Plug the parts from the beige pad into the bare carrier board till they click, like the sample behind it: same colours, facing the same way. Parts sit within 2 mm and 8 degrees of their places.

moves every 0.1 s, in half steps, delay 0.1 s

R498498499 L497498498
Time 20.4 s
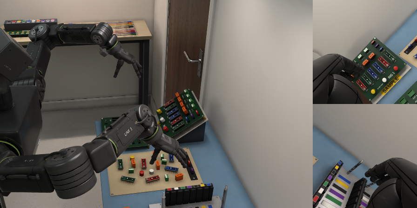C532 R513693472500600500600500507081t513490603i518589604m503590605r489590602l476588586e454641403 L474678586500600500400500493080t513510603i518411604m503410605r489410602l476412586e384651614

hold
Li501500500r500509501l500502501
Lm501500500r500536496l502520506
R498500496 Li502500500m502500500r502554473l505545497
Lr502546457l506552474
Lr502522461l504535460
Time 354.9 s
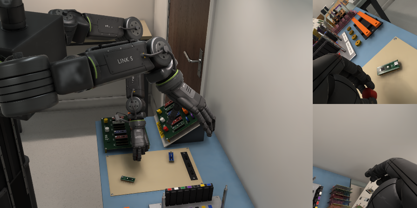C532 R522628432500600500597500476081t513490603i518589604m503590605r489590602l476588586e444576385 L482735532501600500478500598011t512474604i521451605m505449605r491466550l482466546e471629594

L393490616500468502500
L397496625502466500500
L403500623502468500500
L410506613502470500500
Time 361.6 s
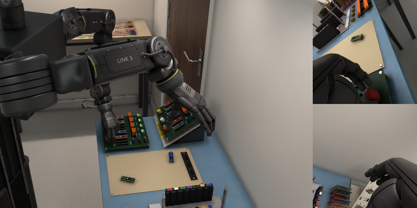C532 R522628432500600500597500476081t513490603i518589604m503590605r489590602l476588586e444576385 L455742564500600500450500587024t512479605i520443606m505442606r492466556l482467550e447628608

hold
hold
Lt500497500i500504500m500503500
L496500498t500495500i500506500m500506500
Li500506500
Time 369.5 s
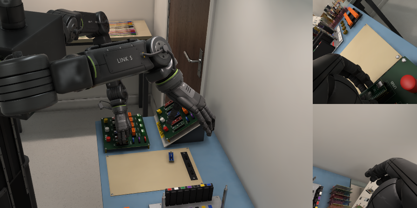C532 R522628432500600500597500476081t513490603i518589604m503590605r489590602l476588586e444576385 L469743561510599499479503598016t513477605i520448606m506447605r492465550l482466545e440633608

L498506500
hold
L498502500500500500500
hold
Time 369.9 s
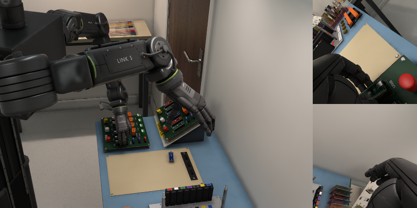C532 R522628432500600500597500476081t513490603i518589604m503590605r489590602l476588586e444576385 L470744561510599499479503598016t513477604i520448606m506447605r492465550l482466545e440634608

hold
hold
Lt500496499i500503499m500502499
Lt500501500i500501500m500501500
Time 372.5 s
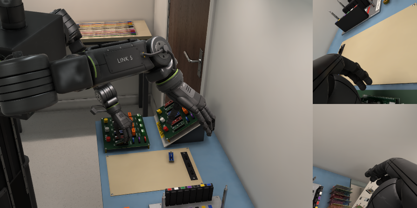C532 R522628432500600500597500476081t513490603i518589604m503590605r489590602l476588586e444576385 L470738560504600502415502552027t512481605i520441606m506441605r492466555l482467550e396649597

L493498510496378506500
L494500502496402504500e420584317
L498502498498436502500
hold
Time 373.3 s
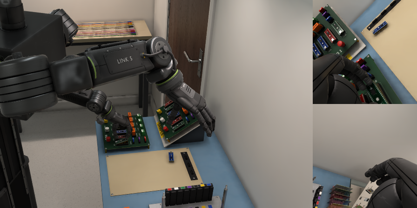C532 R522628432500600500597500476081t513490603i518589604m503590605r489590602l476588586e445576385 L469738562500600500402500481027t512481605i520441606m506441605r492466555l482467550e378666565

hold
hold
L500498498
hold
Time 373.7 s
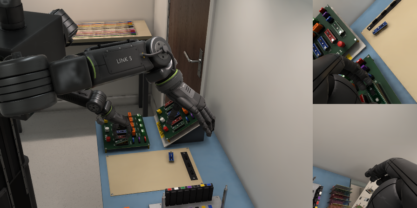C532 R522628432500600500597500476081t513490603i518589604m503590605r489590602l476588586e445576385 L470738561500600500402500481027t512481605i520441606m506441605r492466555l482467550e378666565

hold
hold
L498504500t500496500i500506500m499504500e504498508
L498510500t500495500i500507500m499505500e507498514
L498512500t500495500m500505500e509498517
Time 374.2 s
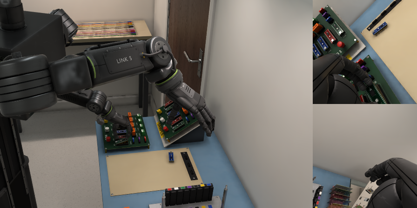C532 R522628432500600500597500476081t513490603i518589604m503590605r489590602l476588586e445576385 L470738561500600500402500481021t512478605i520445606m505444605r492466555l482467550e378666566

L498514502t500495500m500504500e509500515
L498512500t501491497i499506498m500505498r500500499l500500499e507500510
L498514500t500499500i500500499m500501500r499500500l499500500e506502504
L498514500t500500501i500499500l500500501e506504498
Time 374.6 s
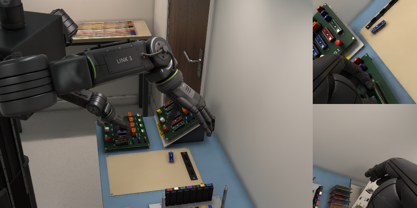C532 R522628432500600500597500476081t513490603i518589604m503590605r489590602l476588586e445576385 L470741561500600500402500481008t513471603i520451605m505449604r492466555l482467550e379666567

L498514502t500503501l500500501
L498514502t500502501l501500500
L498518502r501500500
L498522504i500497501
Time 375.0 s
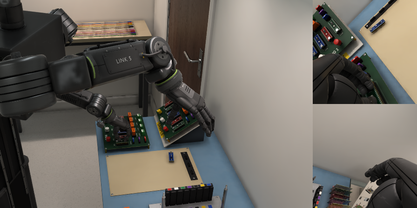C532 R522628431500600500597500476081t513490603i518589604m503590605r489590602l476588586e445576385 L470742561500600500402500481010t513472604i520450605m505449604r491466555l482467550e380666567

L496524504t500502501
Lm500497501
L498516504t499503501i500496501m500498502
L498506502m500498501
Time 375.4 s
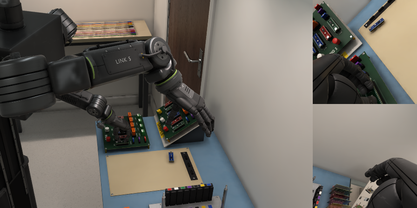C532 R522628431500600500597500476081t513490603i518589604m503590605r489590602l476588586e445576385 L470743561500600500402500481010t513472604i519449605m505448605r492466555l482467550e380666567

L498496500t499504501i501496501
L498494500t499505501
hold
Lm500501500
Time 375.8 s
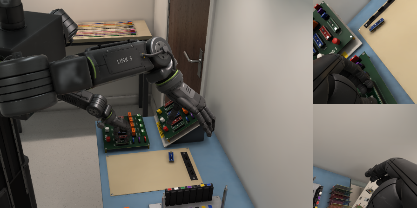C532 R522628432500600500597500476081t513490603i518589604m503590605r489590602l476588586e445576385 L470742561500600500402500481015t512474605i520446606m505447606r492466555l482467550e380666567

Li500502500
Lt500502500
hold
hold
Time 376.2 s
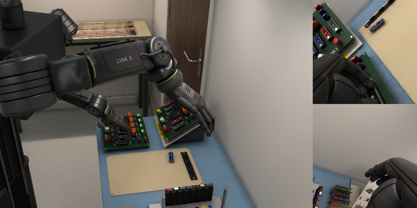C532 R522628432500600500597500476081t513490603i518589604m503590605r489590602l476588586e445576385 L470742561500600500402500481014t512475605i520447606m505448606r492466555l482467550e380666567

Lt501501500
L498500502
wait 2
L498500502
Lt500500499
hold
Lt499499500
L502488498t499505501i500495500m500494500
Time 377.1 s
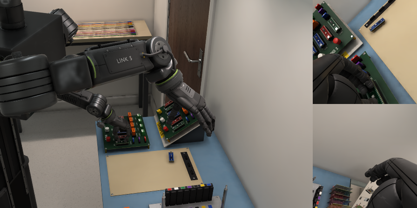C532 R522628432500600500597500476081t513490603i518589604m503590605r489590602l476588586e445576385 L470742561500600500402500481014t513475604i520447606m505448606r492466555l482467550e380666567

L508468496t500510501i500489500m500489500
L531456490500502500500t500512500i500488499m500488499
L563458481500504500500m500491500
L596468471500508500500m500496500
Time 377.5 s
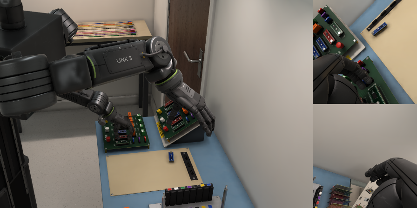C532 R522628432500600500597500476081t513490603i518589604m503590605r489590602l476588586e445576385 L474737560500600500402500482036t513485605i520436605m505436605r492466555l482467550e382666569

L618482464500508500500
L628490463500510498500
L632496461500510498500
L632498461500510498500
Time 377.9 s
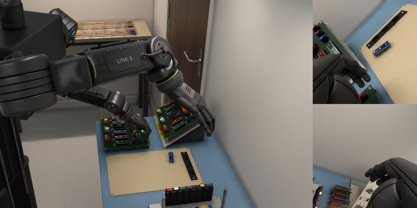C532 R522628432500600500597500476081t513490603i518589604m503590605r489590602l476588586e445576385 L494735554500600500401500487039t512487604i520435605m505435605r492466555l482467550e399675569

L632502461500510500500
L624512463500510500500
L612524466500512500500
L588534473500510498500
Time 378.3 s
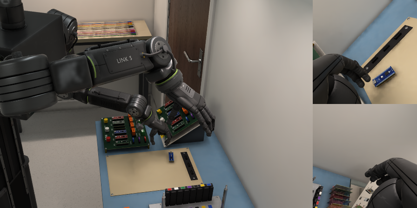C532 R522628432500600500597500476081t513490603i518589604m503590605r489590602l476588586e444576385 L514737548499600500400499492039t512487604i520435605m505435605r492466555l482467550e419680566

L559540481500510498500
L531536490
hold
L502510498
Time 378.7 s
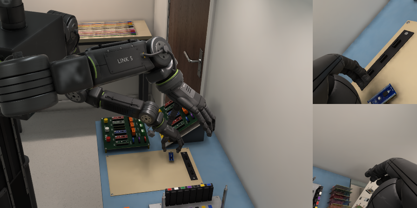C532 R522628432500600500597500476081t513490603i518589604m503590605r489590602l476588586e444576385 L522743546500600500400500497039t512487604i520435605m505435605r492466555l482467550e428681564

hold
hold
hold
L498514500500502500500t500497500i500502500m500503500
L498528498t500495500i500505500m500505500
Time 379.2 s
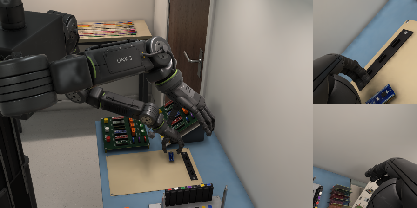C532 R522628432500600500597500476081t513490603i518589604m503590605r489590602l476588586e444576385 L522744546500600500400500497039t512487604i520435605m505435605r492466555l482467550e428681563

L498536498t500495500m500505500
L498534498500502500500t500495500i500504500m500505500
L498526500t500496500i500504500m500505500
L498516500t500496500i500504500m500505500
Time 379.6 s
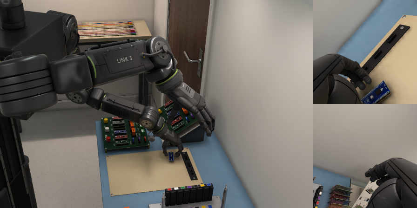C532 R522628432500600500597500476081t513490603i518589604m503590605r489590602l476588586e444576385 L522749545500600500400500498028t513481604i520440605m505441605r492466555l482467550e430682562

L498508500t500496500i500504500m500505500
Lt500496500i500504500m500505500
Lt500496500i500504500m500505500
Lt500496500i500504500m500506500
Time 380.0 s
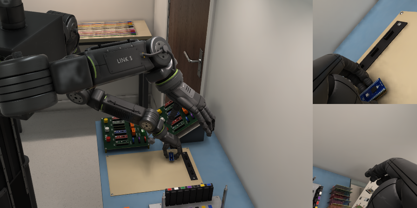C532 R522628432500600500597500476081t513490603i518589604m503590605r489590602l476588586e444576385 L522751545500600500400500498020t513478605i520444605m505446606r492466555l482467550e430682562

Lt500501500i500504501m500500499
Lt500497499i499500500m500502499
L496490500t501492498i499501499m500504498r500500498l500500498
L496470500m500504499
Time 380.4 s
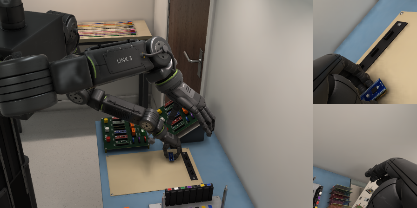C532 R522628432500600500597500476081t513490603i518589604m503590605r489590602l476588586e444576385 L522750545500600500400500498018t513478605i520447606m505447605r492466555l482467550e430682562

L490446507498492500500i500502499r500500497
L473424519498476500500t500493499m500504499l500500498
L450420537496452500500r499500498e432506492
L421432558494428498500i499503499r499500498l500500498
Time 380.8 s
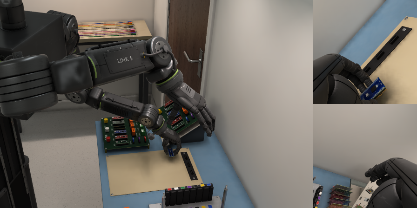C532 R522628432500600500597500476081t513490603i518589604m503590605r489590602l476588586e444576385 L520742547500600499400500491017t513477605i520446605m506448606r492466553l482467547e424682563

L400452575494412498500e398506462
L385472584496402498500e401494481
L381486590496398496500r500499499l500499499e412484501
L379496590496398496500e421480510
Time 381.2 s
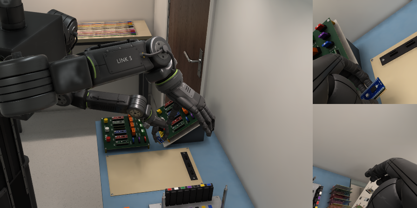C532 R522628432500600500597500476081t513490603i518589604m503590605r489590602l476588586e444576385 L505735558502600496415500448017t513477605i519446605m506448606r491466551l482467546e408681559

L381498590496398494500e429478512
L379500590498398494500e436482497
L381500588498396494500e441488473
L379500588500396494500e449494451
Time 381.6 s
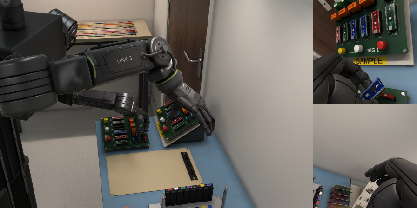C532 R522628432500600500597500476081t513490603i518589604m503590605r489590602l476588586e444576385 L486734572507600496456500410017t513477605i519446605m506448606r491465550l482466545e396678559

L383506582500402494500
L394518574502412496500
L417532558502434496500
L444544537502460498500
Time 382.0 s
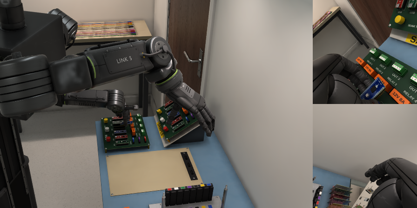C532 R522628432500600500597500476081t513490603i518589604m503590605r489590602l476588586e444576385 L471735584512599500501500400017t513477605i519446605m506448606r491465550l482466545e391678553

L469540520t499493498i500502500r500499499
L485528509
hold
hold
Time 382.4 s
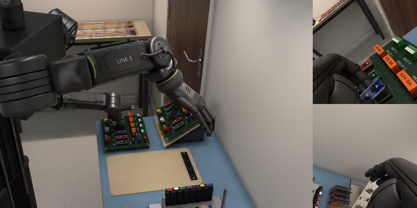C532 R522628432500600500597500476081t513490603i518589604m503590605r489590602l476588586e444576385 L464742589512599503518500402017t512477605i520446605m506448606r491465550l482466545e391679549

hold
hold
L500500500502504502500
L500502498506510504500
L500506500
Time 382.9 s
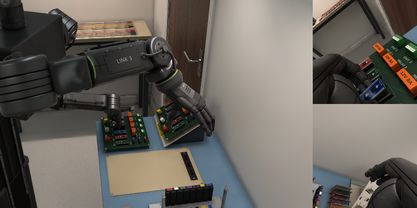C532 R522628432500600500597500476081t513490603i518589604m503590605r489590602l476588586e444576385 L464742589512599503518501402017t512477605i520446605m506448606r491465549l482466545e391679549

L500508500
L500508500
L500506500
L498504500
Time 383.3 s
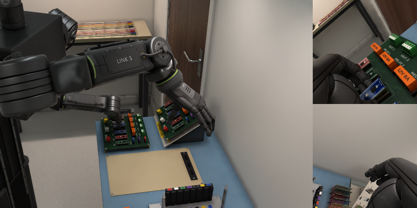C532 R522628432500600500597500476081t513490603i518589604m503590605r489590602l476588586e444576385 L464743589510599505514503401017t512477605i520446605m506448606r491465549l482466545e391679549

Lm499505498
hold
hold
Lt500497500i500501500m500503499
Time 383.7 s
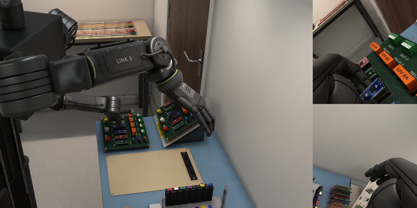C532 R522628432500600500597500476081t513490603i518589604m503590605r489590602l476588586e444576385 L464744589510599505514503401017t512476604i520446605m505448606r491465549l482466545e391679549

Lt499500500i500501500m501500500
Lt500501500i500499500m501499500
Lt500501500i500498500m500498500
Lt500502500i500497500m500498500
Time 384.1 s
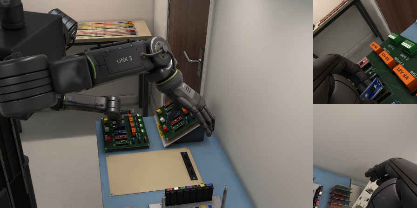C532 R522628432500600500597500476081t513490603i518589604m503590605r489590602l476588586e444576385 L464744589510599505514503401019t512478605i520446605m506447606r491465549l482466545e391679549

Lt500503500i500497500m500497500
Lt500504500i500497500m500496500
Lt501502500m500495500r500501502l500501502
Lt501500500m500497499r500502503l501501502
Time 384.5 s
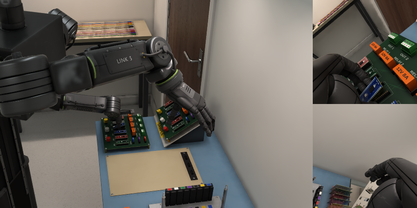C532 R522628432500600500597500476081t513490603i518589604m503590605r489590602l476588586e444576385 L464744589510599505514503401026t512481605i520442605m506443606r491465549l482466545e391679549

Ll501501502
Lr500501502
L498498502l500500501
L498494502r500500501l500500501
L498488500e497496510
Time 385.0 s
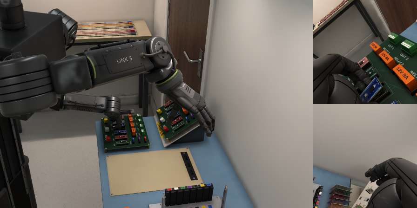C532 R522628432500600500597500476081t513490603i518589604m503590605r489590602l476588586e444576385 L464744589510599505514503401026t513480605i520441605m506441605r492467553l482467548e391679549

L498480500500508502500r500499501l500500501e489492515
L498472500500520502500r500500501
L500472500500548504500r500500502l500500501e461468552
L500478502500584506500e446434607
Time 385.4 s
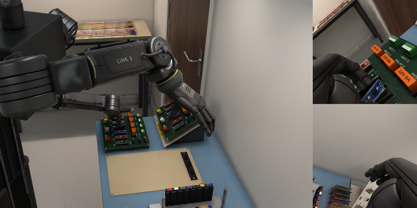C532 R522628432500600500597500476081t513490603i518589604m503590605r489590602l476588586e444576385 L464740589510599504508504400027t513480605i520441605m506441605r492466554l482467549e388676553

L500486502500614508500
L500492500499634510500l500500501
L498496496499640510500
L498498494501642510500e517372663
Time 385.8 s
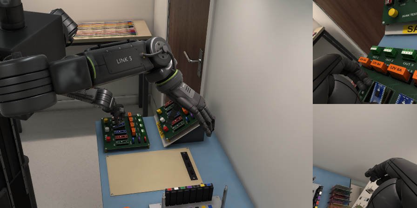C532 R522628432500600500597500476081t513490603i518589604m503590605r489590602l476588586e444576385 L465738589507600501458504409027t513480605i520441605m506441605r492466555l482467549e381666569

L498498494502630508500
L498500494504614508500
L496500496502584506500
L496498498502550502500
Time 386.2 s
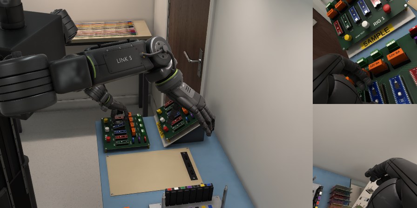C532 R522628432500600500597500476081t513490603i518589604m503590605r489590602l476588586e445576385 L465738589501600500406501466027t513480605i520441605m506441605r492466555l482467550e388645596

L496498498500524500500
hold
hold
hold
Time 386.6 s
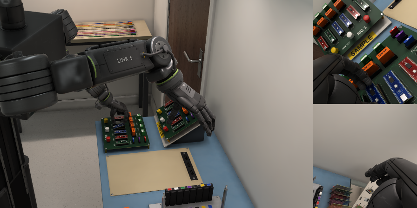C532 R522628432500600500597500476081t513490603i518589604m503590605r489590602l476588586e445576385 L464738588500600500402500481027t513480605i520441605m506441605r492466555l482467550e389642598

L498504502t500496500i500503500m500502500
L498508502t500494500i500505500m500505500
L498512502t500494500i500505500
L498512500i500504500m500505500
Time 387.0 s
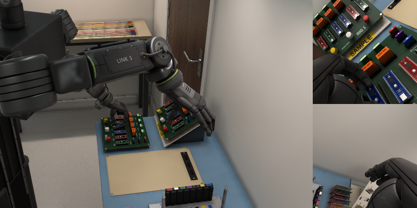C532 R522628432500600500597500476081t513490603i518589604m503590605r489590602l476588586e445576385 L464739589500600500402500481020t513477605i520445606m506444605r492466555l482467550e390643598

L498512498t500495499m500502500
L496512498t501486496i499507498m499506498r500500498l501499498
L496512500t499500500i500501500m500501500r500500501l501500500
L498514500r500500501
